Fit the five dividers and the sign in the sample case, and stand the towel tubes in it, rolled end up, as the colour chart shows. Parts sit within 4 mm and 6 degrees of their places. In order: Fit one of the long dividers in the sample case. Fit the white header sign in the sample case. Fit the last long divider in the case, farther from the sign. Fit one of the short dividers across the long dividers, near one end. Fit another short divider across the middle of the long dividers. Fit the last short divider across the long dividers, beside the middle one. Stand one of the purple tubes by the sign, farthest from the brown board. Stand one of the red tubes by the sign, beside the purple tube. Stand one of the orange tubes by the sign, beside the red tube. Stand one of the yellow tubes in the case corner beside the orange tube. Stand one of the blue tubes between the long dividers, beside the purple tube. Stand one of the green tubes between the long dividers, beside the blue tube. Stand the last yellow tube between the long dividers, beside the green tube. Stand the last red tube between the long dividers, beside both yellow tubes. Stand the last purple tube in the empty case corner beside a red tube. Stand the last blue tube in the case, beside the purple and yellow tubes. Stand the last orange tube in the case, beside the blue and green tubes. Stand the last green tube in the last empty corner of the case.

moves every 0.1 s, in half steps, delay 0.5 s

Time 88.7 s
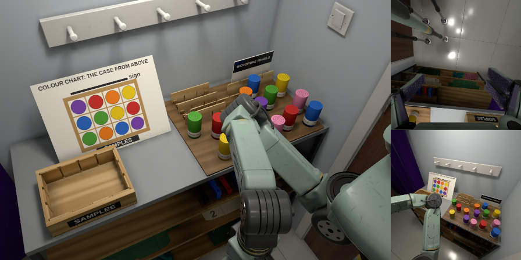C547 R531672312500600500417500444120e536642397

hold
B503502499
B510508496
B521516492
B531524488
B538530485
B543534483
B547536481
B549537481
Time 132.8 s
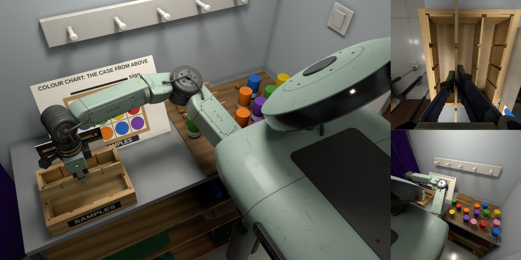C547 R421700386500600501455499589004e496649436

R500510500
R500510500
hold
hold
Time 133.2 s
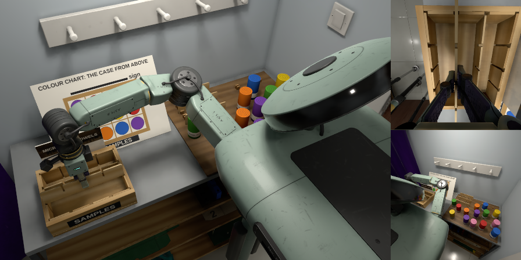C547 R421703386500600501455499589004e496650436

hold
R500510500
R500524500
R500532500
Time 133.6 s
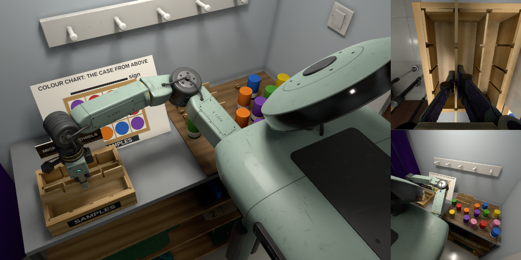C547 R421705386500600501455499589004e496651437

R500536500
R500538500
R500536500
R500526500
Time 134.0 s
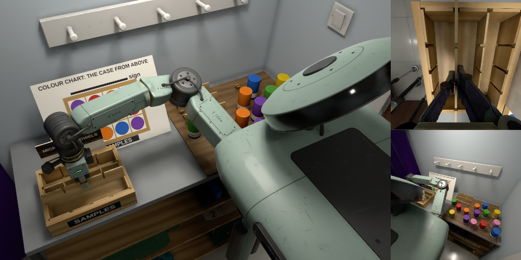C547 R421706386499600501455499589004e496652437

R500516500
hold
hold
R500502500500500500514
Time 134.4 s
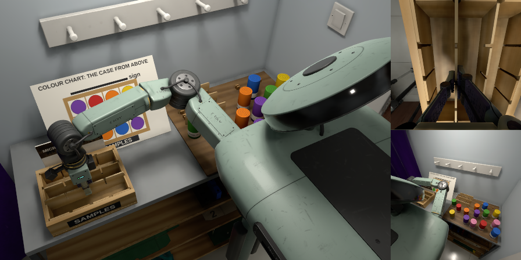C547 R421714386500600501455499589004e495655438

hold
hold
hold
R500498500
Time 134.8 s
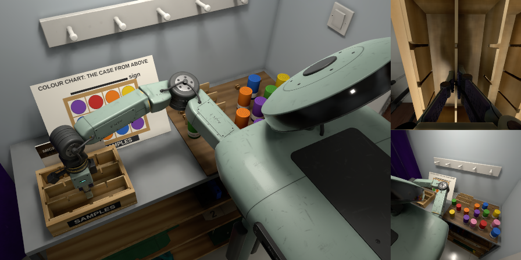C547 R421718386499600501455499589004e495657439

R500488500
R500476500
R500458500
R504448502
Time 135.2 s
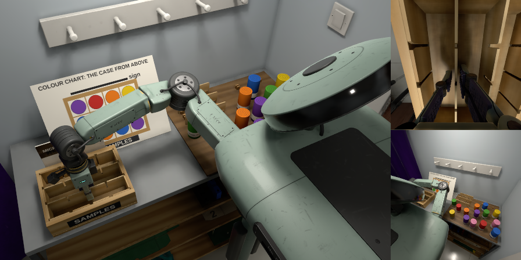C547 R421718386499600501455499589020e495657439

R522446518499500499500
R542450537
R562456557e561506550
R577462570e575520559
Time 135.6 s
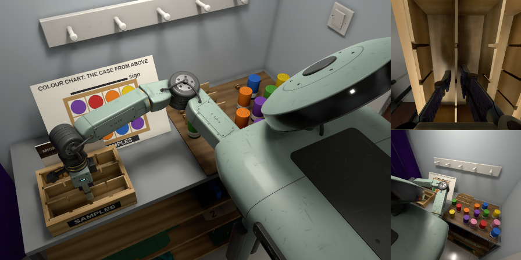C547 R421715386499600501455499589020e495656438

R585472582e592512557
R592474592e608504554
R594478595e612504547
R596482597e620496534
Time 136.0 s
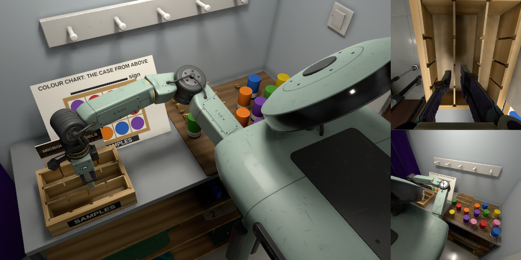C547 R426704390500600500455500589020e501651441

R596486597e623500526
R593488594
R593490597
R594492598
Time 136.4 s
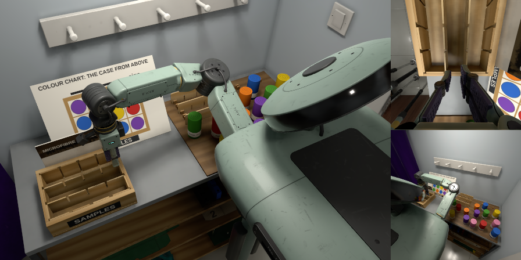C547 R444697407499600500455499589020e520653453

R594494598e609510493
R594496598e615486475
R596498597e603492471
R596498600e594492466
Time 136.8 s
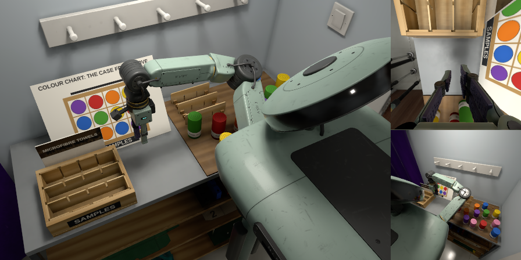C547 R465693428499600500455499589020e547654460

R589502595e580490466
R585504588e564502472
R578508580e551512478
R567512568e541494474
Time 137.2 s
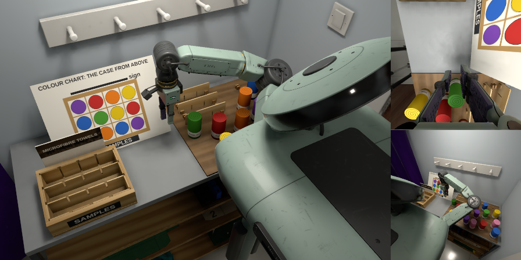C547 R485692449499600500455500589020e572656458

R550514552e528484477
R532512533
R515508516
hold
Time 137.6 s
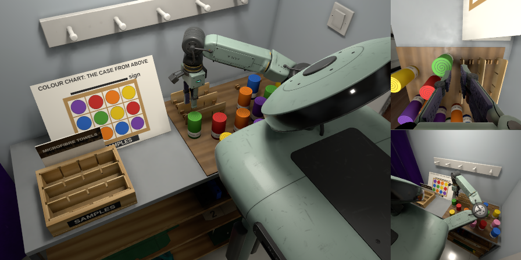C547 R505692470499600500455500589020e590656451

hold
hold
hold
hold
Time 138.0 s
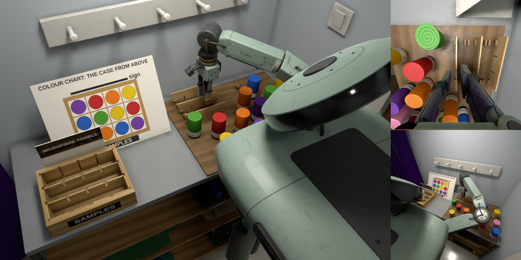C547 R516694481500600500455500589020e597655447

hold
R500514500
R500532500
R500552500
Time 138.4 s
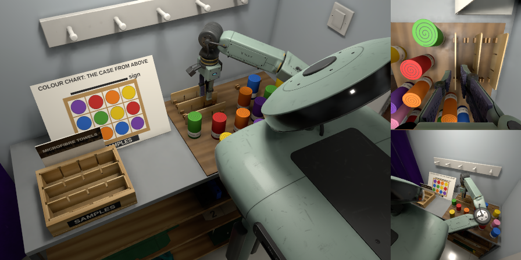C547 R517695482500600500455500589020e598656447

R500564500
R500560500
R500546500
R501540499
R500538500
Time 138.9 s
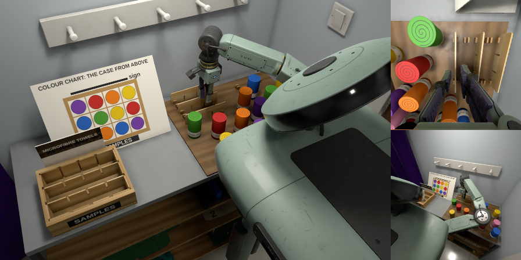C547 R517699482500600500455500589020e598657447

R500534500
R500526500
R500514500
hold
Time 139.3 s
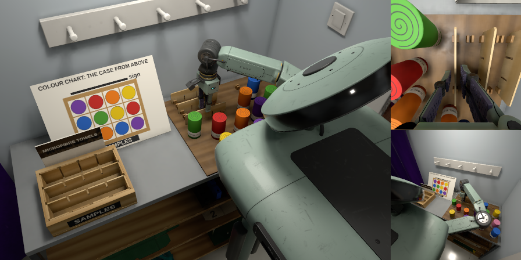C547 R517711482500600500455500589020e600663448

hold
hold
R500500500500500500480
hold
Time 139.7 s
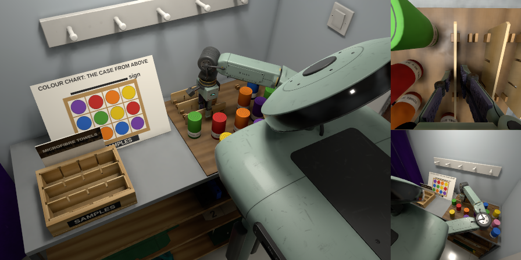C547 R517718482500600500455500589020e601667449

hold
hold
hold
hold
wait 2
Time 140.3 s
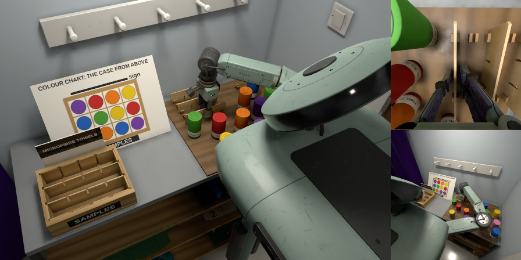C547 R517718482500600500455500589015e601667449

R500494500
R500484500
R500470500
R500460500
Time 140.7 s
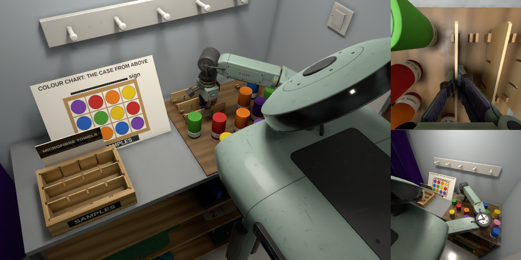C547 R517718482500600500455500589004e601667449

R486448494500502500500
R464434481499506499500
R441424464501510499500
R423424451501514499500
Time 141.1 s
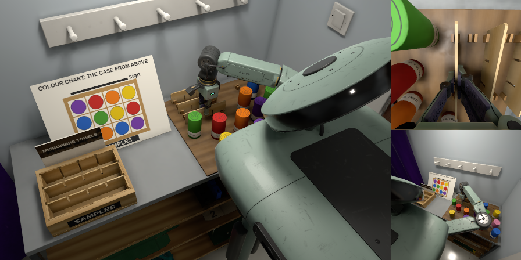C547 R517716482500600500455500589003e600666449

R414430438501518499500
R409440423501522499500
R411456413500526500500e424466512
R411470405501528501500e421480514
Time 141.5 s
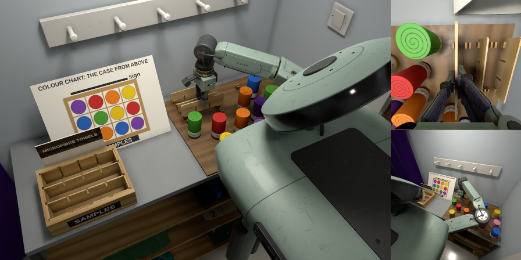C547 R512703479500600500458500591003e597660449

R416484401501530501500e417494519
R415494394499534501500e411496515
R416502392499538501500e402502514
R416508395499540501500e396506510
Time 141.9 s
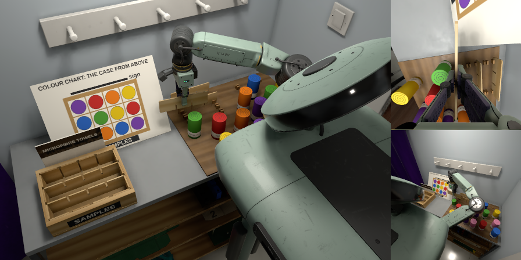C547 R493689464502600502472499596003e582647451

R415510397500542503500e391506502
R413514398500544503500e386514496
R410518403500544503500e385508483
R404520409497546503500e381514476
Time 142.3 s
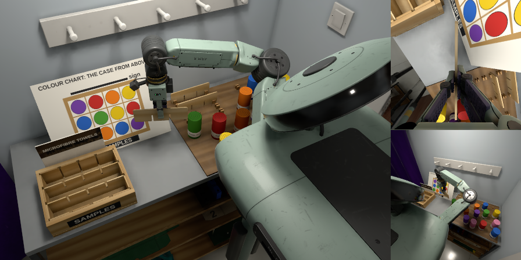C547 R474686442502600502496498600003e563644454

R397520413498550504500e381512464
R393524421500550503500e388506451
R390524427500550503500e387520446
R387524429500550503500e390526438
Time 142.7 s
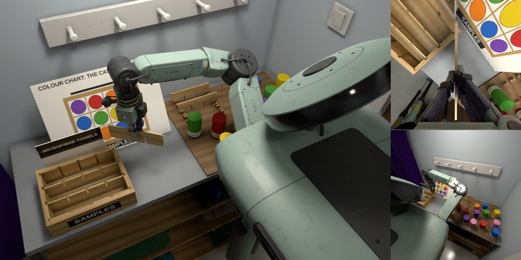C547 R455688419502600502527498596003e538645454

R393526438501546504500e406516432
R401524450501542504500e421512431
R420520465500536503500
R443516484500530503500
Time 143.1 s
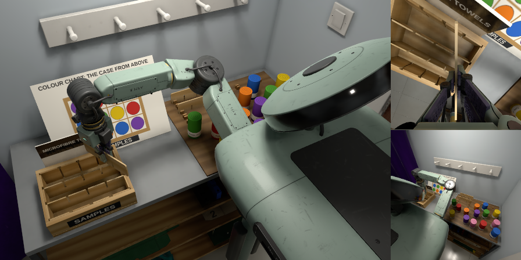C547 R433693401502600501560498580003e512647446

R465510497501522504500
R486504502
hold
hold
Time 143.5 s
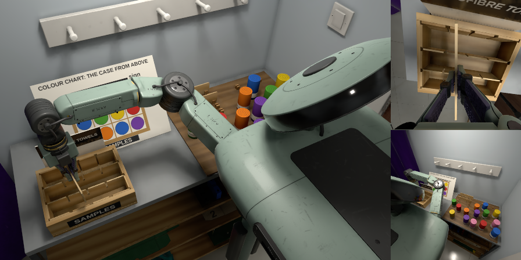C547 R411698387502600500583498556003e490651431

hold
hold
hold
hold
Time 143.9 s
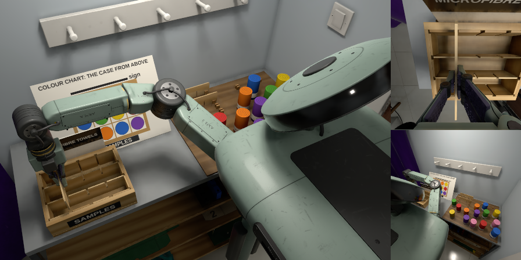C547 R404700386500600501589499545003e484652425

R500502500
R500506500499500499500
R500510500
R500512500
R500512500
R500512500
R500512500
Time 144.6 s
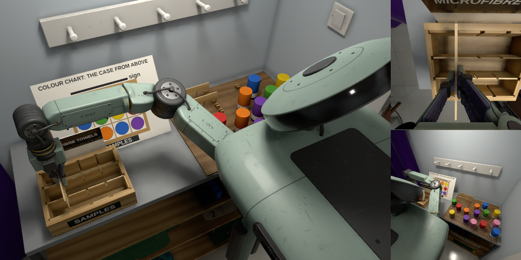C547 R404700386500600501589500545003e484652425

R500512500
R500510500
R500510500
R500508500
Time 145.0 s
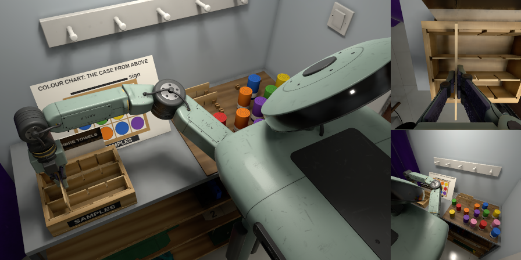C547 R404702386501600500589499545003e484654425

hold
hold
R500510500
R500524500
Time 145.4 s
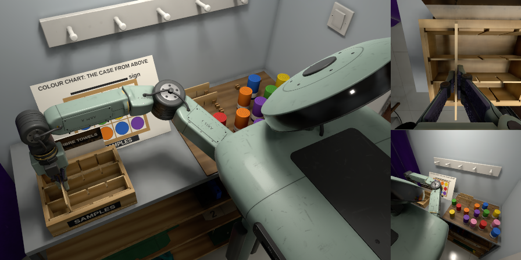C547 R404705386501600500589499545003e484655426

R500534500
R500536500
R500536500
R500534500
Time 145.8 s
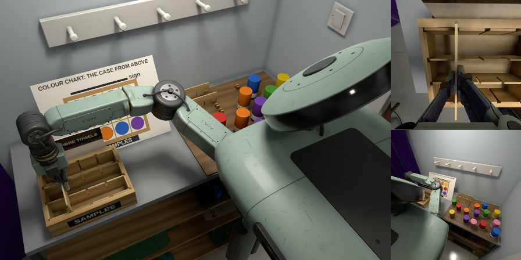C547 R404706386501600500589499545003e484655426

R500526500
R500518500
R500508500
hold
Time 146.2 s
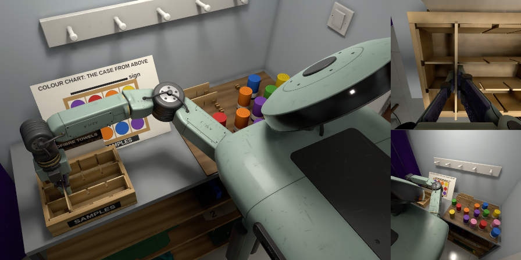C547 R404713386501600500589499545003e484658427

hold
R500500500
hold
hold
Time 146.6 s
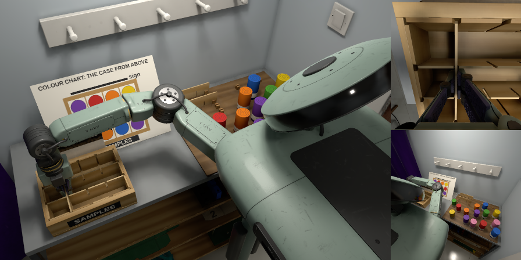C547 R404718386501600500589499545003e484660428

hold
R500500500500500500514
hold
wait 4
R500496500
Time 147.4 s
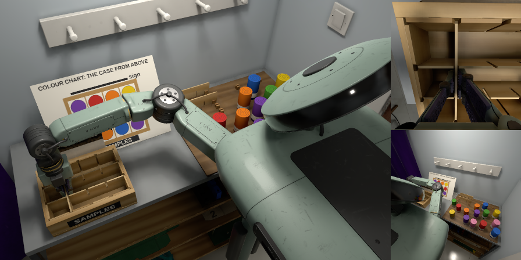C547 R404718386501600500589499545009e484660429

R500488500
R500472500
R500456500
R503446503500498500500
R508442509500494500500
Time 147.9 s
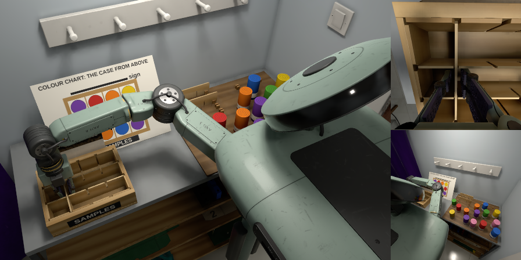C547 R404718386501600500589499545020e484660429

R519444524501488501500
R536450543503480500500
R552460558503476500500
R566468570503472500500
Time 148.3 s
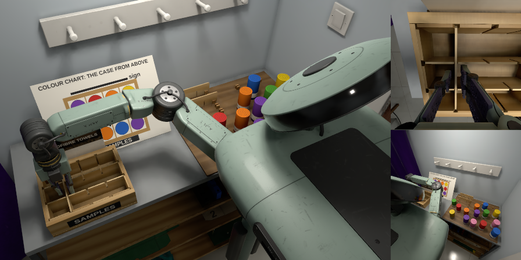C547 R404711386501600500589499546020e484658428

R577472582504468502500
R583478589503466500500
R586482592504466499500
R590486594504464499500
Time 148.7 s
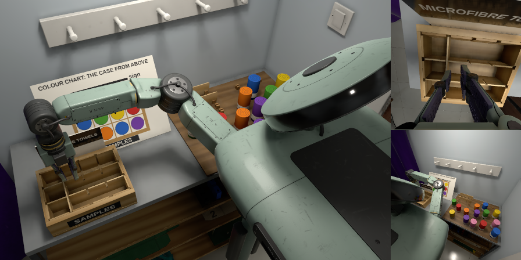C547 R410699393500600501583499555020e489652430

R594488598504460499500e605516553
R596492600504460496500e604522546
R591494598504460496500e600524536
R594494598506460497500e603528531
